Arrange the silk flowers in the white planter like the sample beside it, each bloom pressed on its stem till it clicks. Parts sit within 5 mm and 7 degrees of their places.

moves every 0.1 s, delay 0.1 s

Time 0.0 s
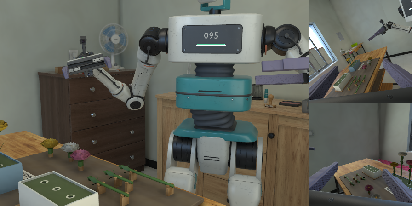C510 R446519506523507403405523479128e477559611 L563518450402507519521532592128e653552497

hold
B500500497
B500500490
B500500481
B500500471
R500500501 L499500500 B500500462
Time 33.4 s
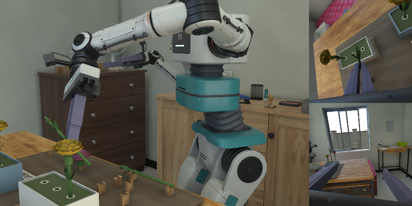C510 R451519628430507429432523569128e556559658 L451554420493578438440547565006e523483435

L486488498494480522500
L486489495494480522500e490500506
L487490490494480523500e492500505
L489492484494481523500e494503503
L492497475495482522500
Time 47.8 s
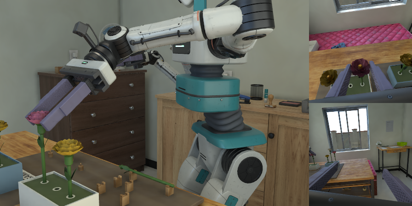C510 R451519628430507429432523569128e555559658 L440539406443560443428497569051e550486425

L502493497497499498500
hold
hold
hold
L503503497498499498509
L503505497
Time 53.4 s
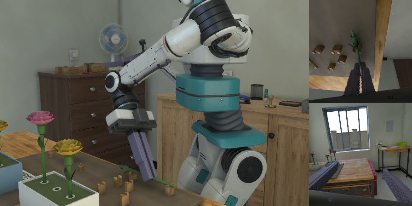C510 R451519628430507429432523569128e556559658 L496579431532580449567519571004e530488430

hold
hold
hold
hold
L498484499499498502500
L494470498499495505500
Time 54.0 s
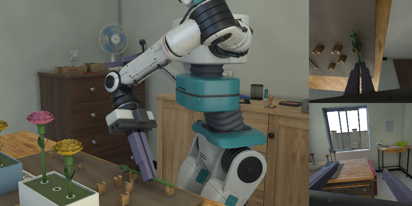C510 R451519628430507429432523569128e556559658 L496579431532580449567519571006e530488430

L486471495497489513500
L479479491495483520500
L475484490494480524500
L474486490494479525500
L473486489494479525500
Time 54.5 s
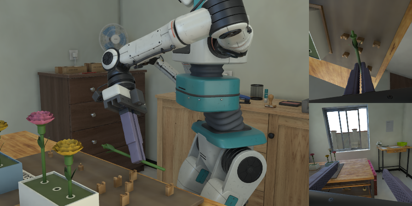C510 R451519628430507429432523569128e556559658 L488566427521584450541539583006e536485428

L474486489494479525500
L474486489494479525500e505495499
L475485488494479525500
L474485488494480525500
L475485489494480525500
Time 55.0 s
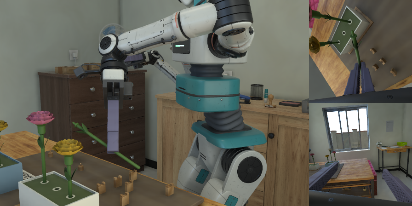C510 R451519628430507429432523569128e556559658 L474558421502584445484554582006e539483428

L475485489494479525500
L475484488495479525500
L476484487494479525500
L477485486494479525500
L479487482494479525500
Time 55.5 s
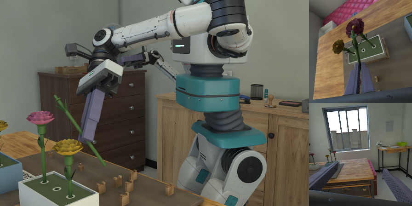C510 R451519628430507429432523569128e556559658 L460550415488575435431541560006e535484429

L482490477494480525500e492500503
L486495470494480524500e494503502
L489500466495482522500
L494509474497488516500
L498515486498494509500
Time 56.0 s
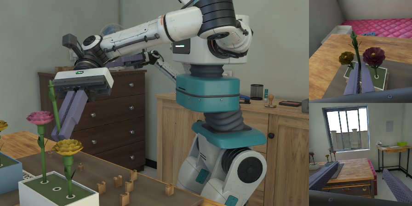C510 R451519628430507429432523569128e555559658 L451547400484560422403504523006e531487430

L500512494499497503500
hold
hold
hold
hold
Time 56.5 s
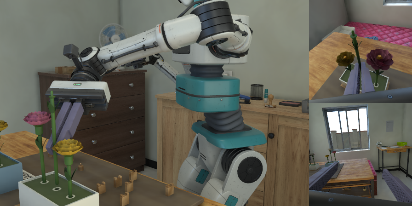C510 R451519628430507429432523569128e555559658 L450550397485559421402500519006e530489430

L500500501500501500500
L500501500500505500500
L500501500500509500500
L500502499500511500500
L500502500500511500500
L500503500500507500500
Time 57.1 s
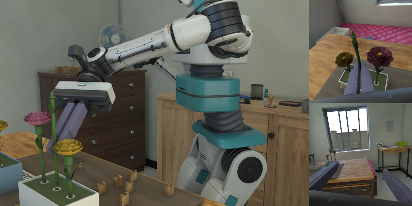C510 R451519628430507429431523569128e555559658 L450551397476559423405500530006e535489428

L500504500
L500506500
L499505500
L500505500
L500506500
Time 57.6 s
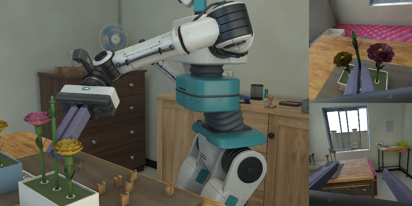C510 R451519628430507429432523569128e555559658 L450553397471558424407500536006e538490427

L501506501
L501505501
L501505501
L501506500
L501506500
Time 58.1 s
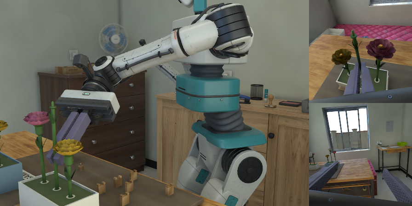C510 R451519628430507429432523569128e555559658 L450556397471558424407500536006e538491427

L500505501
L500505501
L500505501
L501505501
L501505501
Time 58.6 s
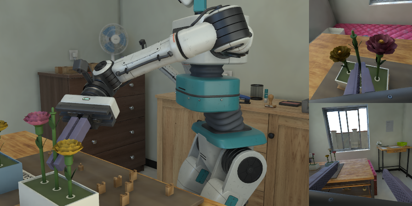C510 R451519628430507429432523569128e555559658 L450559397471558424407500536006e537492427

hold
hold
hold
L500500501500500500515
hold
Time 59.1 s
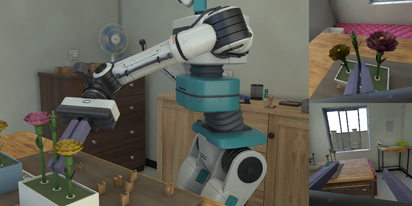C510 R451519628430507429432523569128e555559658 L450560397471558424407500536006e537493428

hold
L500500500501500499500
hold
hold
hold
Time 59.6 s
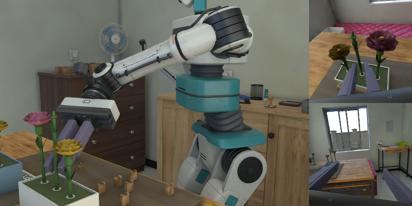C510 R451519628430507429432523569128e555559658 L450560397471559424407500536021e537493428

hold
hold
L505491512e501495500
L509482526500501500503e505490499
L510478540500502500500
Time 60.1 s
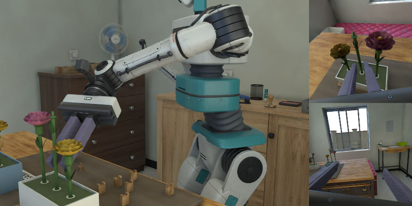C510 R451519628430507429432523569128e556559658 L451557401471559424407500536021e537492427

L509481551500503500512
L502492559500505500500
L496504562500507500509e471497511
L492510564500509500500e466498514
L492510564500509499509e462501518
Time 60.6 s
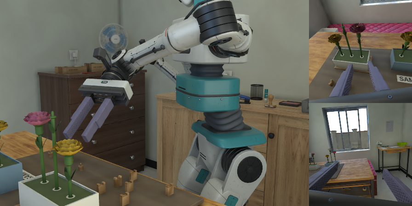C510 R451519628430507429432523569128e556559658 L453553434461558428412500547042e528488431

L492511564500509499500e460504522
L492510564500509500508e459506526
L493511564500510500500e461507528
L492511564501510500509e460500535
L490514561501509500500e461499539
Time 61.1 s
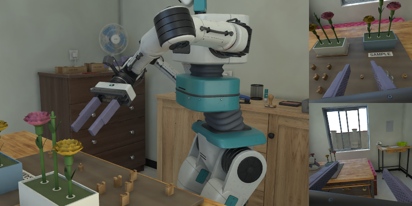C510 R451519628430507429432523569128e556559658 L449558466451558435420500561067e510491442

L488516554500508500500
L487520528500506499500
L487522502
L492514492501501500500
L497505496
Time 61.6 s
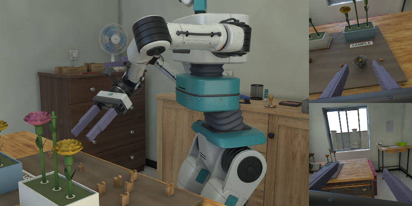C510 R451519628430507429432523569128e556558658 L443568482445558441427500568068e497495457

hold
hold
L495505495
L490509490
L488512487
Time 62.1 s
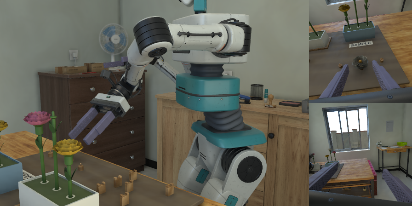C510 R451519628430507429432523569128e556558658 L441570479445559441427500568068e498496456

L488512487
L489511488
L492509491
L496505495
hold
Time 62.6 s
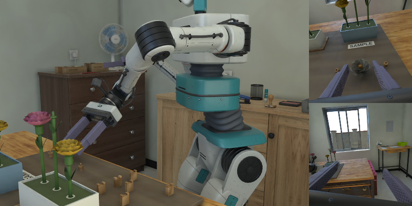C510 R451519628430507429432523569128e556558658 L436576474445559441427500568068e499498454

L500500500
L500500500500500500477
hold
hold
hold
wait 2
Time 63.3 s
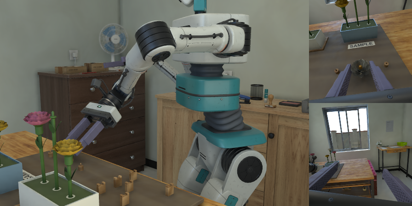C510 R451519628430507429432523569128e556558658 L436576474445559441427500568048e499498454

hold
L500500501500500500497
hold
L500500500
hold
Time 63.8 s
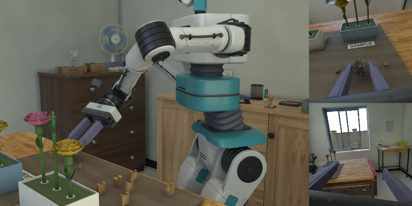C510 R451519628430507429432523569128e556558658 L436576474445559441427500568044e499498454

hold
hold
hold
hold
L500498500
L500485500
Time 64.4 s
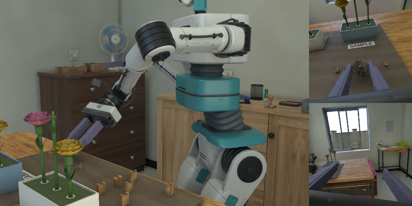C510 R451519628430507429432523569128e556558658 L436575474445559441427500568044e499498454

L500470499
L501456492
L503447483e519468482
L506449471e530468474
L507456460e538475471
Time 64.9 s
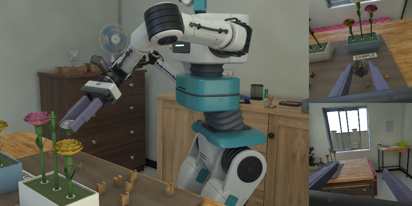C510 R451519628430507429431523569128e556558658 L436555469444559441427500569044e504488449

L508462452e545482469
L509464450e548488471
L509465449e549493475
L509465449e549496479
L509466449e546501483
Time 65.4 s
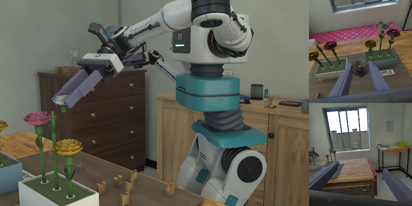C510 R451519628430507429431523569128e556559658 L442532440445559441427500569044e534478430

L509466449e542503487
L509467448e537505491
L509469447e534507493
L510477445e529510495
L510486445e525511496
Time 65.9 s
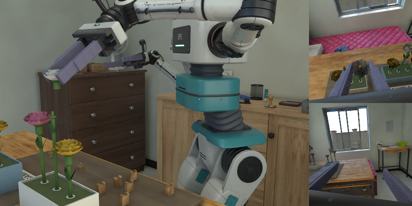C510 R451519628430507429431523569128e556559658 L446516411445559441427500569044e554482425

L508494454
L506498467
L503499483
hold
hold
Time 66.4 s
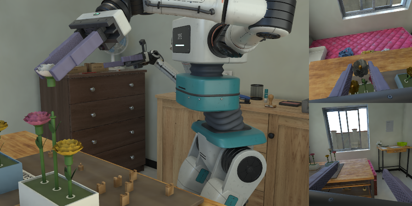C510 R451519628430507429432523569128e556558658 L449514396445559441427500569044e560485424

hold
hold
L500511501
L500521501
L500524500
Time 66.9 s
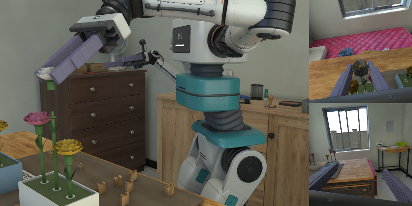C510 R451519628430507429432523569128e556558658 L449517397445559441427500568044e560486424

L500520500
L500514501
L500509500
L500506500
L500504500
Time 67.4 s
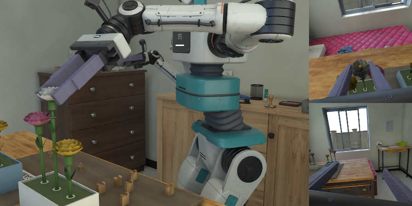C510 R451519628430507429432523569128e556558658 L449526397445559441427500568048e560488424

L500504500
L500504500
L500502500500500500504
L500501500
L500500500500500500504
hold
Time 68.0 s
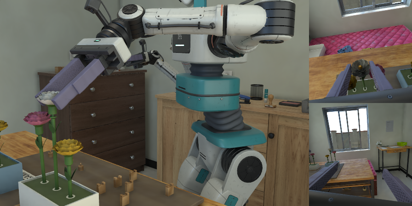C510 R451519628430507429432523569128e556558658 L449527397445559441427500568051e560488424

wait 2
L500501500500500500504
L501502499
L501507499501500500500
L501512500502500499500
L501516500503499498500
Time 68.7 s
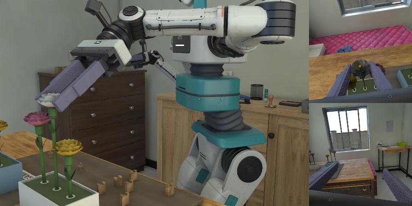C510 R451519628430507429432523569128e556558658 L449528396444559441427500568052e561489424

L502523500504499497500
L503528499505499496500
L503532499506499495500
L503533498
hold
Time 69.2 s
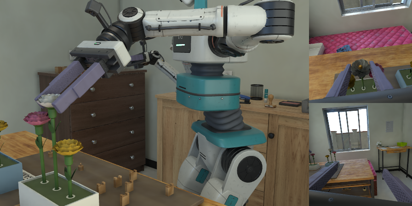C510 R451519629430506429431523569128e556558658 L448529397444559442427498568052e560489424

hold
L505524496503500495500
L504516496501500495500
L503508496500500496500e499495501
L502501497498500497500e500496500
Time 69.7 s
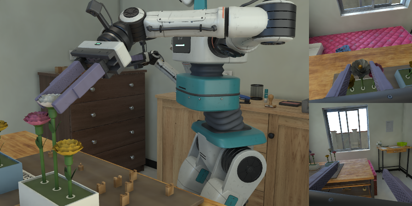C510 R451519629430507429432523569128e556558658 L448529397443559443427497569051e561489424

L502497497e499498500
L502494497498499498500e498497500
hold
hold
hold
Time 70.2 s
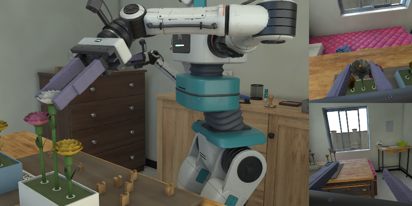C510 R451519628430507429432523569128e556558658 L449527397443559442427497569051e561488424

L502502498498500497509
L502505498
hold
L502504497498499498517
hold
L500500500
hold
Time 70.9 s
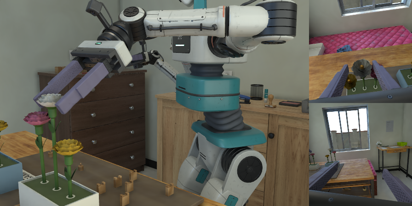C510 R451519628430507429431523569128e556558658 L449529396444559442427498568068e561488424

hold
hold
hold
hold
hold
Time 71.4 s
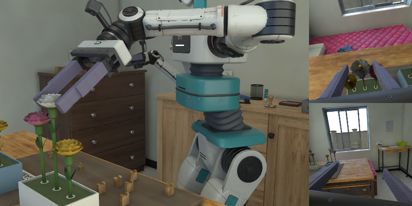C510 R451519628430507429432523569128e556558658 L449529397445559441427500568068e561488424

hold
hold
hold
hold
L499500499
L499500499500500500476
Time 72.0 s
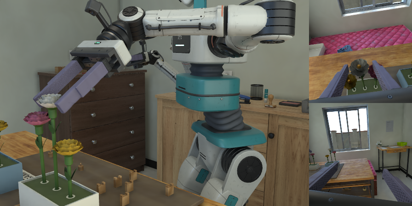C510 R451519628430507429432523569128e556558658 L449528397445559441427500568068e561488424

hold
hold
hold
hold
hold
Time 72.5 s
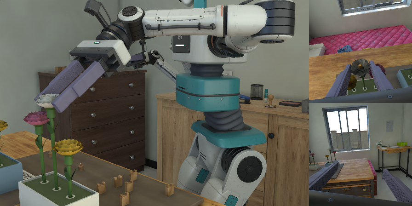C510 R451519628430507429432523569128e556558658 L449528396445559441427500568052e560488424

hold
L500500499500500500492
hold
L500500500
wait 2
L500500501
L501500501
L501501501
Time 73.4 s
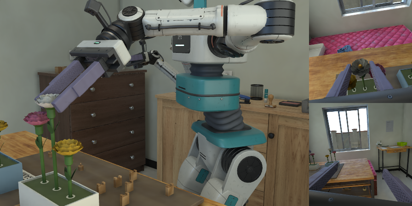C510 R451519628430507429432523569128e556558658 L449528396445559441427500568051e560488424

L501502500500500500509
L500501500
hold
hold
L500500500500500500517
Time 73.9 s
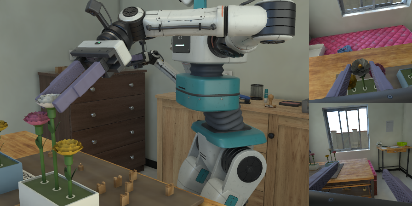C510 R451519628430507429432523569128e556558658 L449528397444559441427500568052e561488424

hold
hold
hold
L507492507
L514484516500500500505
L522476523
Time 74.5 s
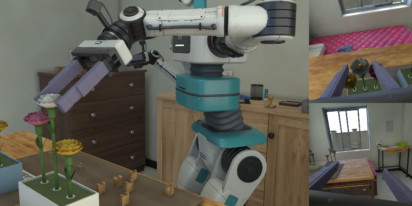C510 R451519628430507429432523569128e556558658 L450527398444559441427500568069e562489424

L526471528500500500518
L527468529
L525468527500500499509
L520474521
L514482515
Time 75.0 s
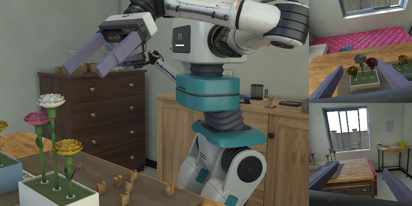C510 R451519628430507429432523569128e556558658 L464510413444558441427500569101e569490424

L507491508
hold
hold
hold
L491507500500493500494
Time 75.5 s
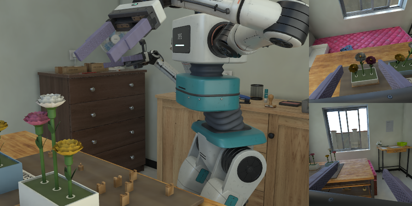C510 R451519628430507429432523569128e556558658 L467507416445559441427500569101e569490424

L482515501500485500484e462473501
L472523503501478499500
L466526503501473500477
L463530505501470500500
L464531505500471500495
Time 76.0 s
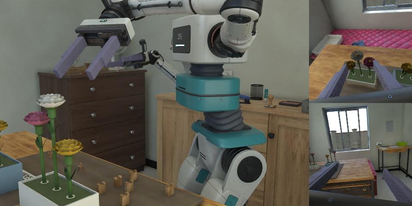C510 R451519628430507429432523569128e556558658 L454518417470560426407500538074e545477428

L471529500500476500500
L479527493500483500500
L488521486501491500500
L495517482
L499514481
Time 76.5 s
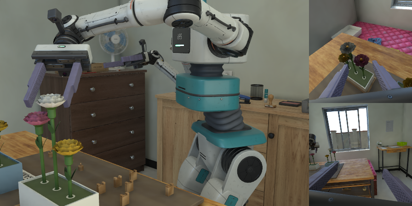C510 R451519628430507429432523569128e556558658 L442532413497560420400501505069e514479441

L500513481500501501500
L499513482
L499512484
L500507490
hold
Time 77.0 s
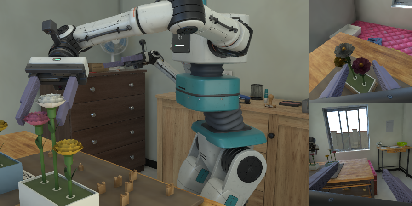C510 R451519628430507429432523569128e556558658 L442538404496560420400500505069e516482439

hold
hold
L499500498
L499500496500500500476
L500500497
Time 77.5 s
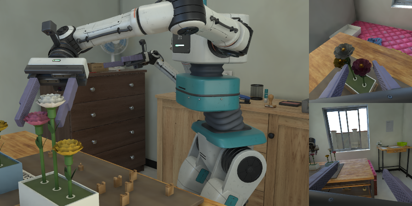C510 R451519628430507429432523569128e556558658 L442538404496560420400500506069e516483439

hold
hold
hold
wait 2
L500500500500500500492
hold
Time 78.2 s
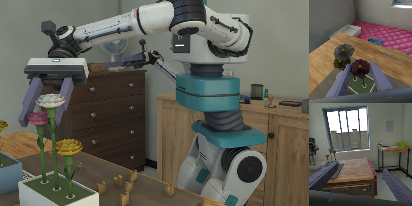C510 R451519628430507429432523569128e556558658 L442538403496560420400500506052e516483439

hold
L500500502
L500500504
hold
L500502502500500500509
hold
L500501500
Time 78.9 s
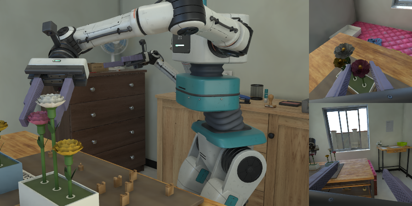C510 R451519628430507429432523569128e556558658 L442538404496559420400500505052e516483439

L500501500
L500501500501500500516
hold
L500499500
hold
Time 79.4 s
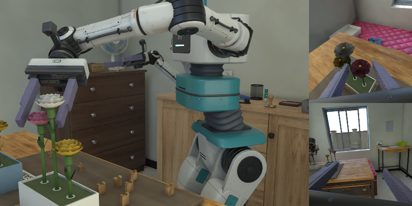C510 R451519628430507429432523569128e556558658 L442539404496560420400500505068e516483439

hold
hold
L500492510e498493503
L502483519e499487504
L508473521499503500500
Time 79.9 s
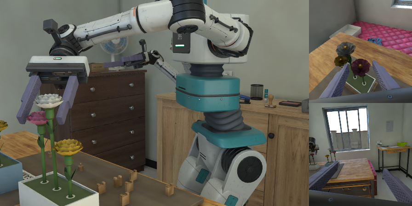C510 R451519628430507429432523569128e556559658 L442535408495560420400500506068e516480440

L516468514499507500500
L523468497499510500500
L525474483499512500500
L516490478500508500500
L504505479500503499500
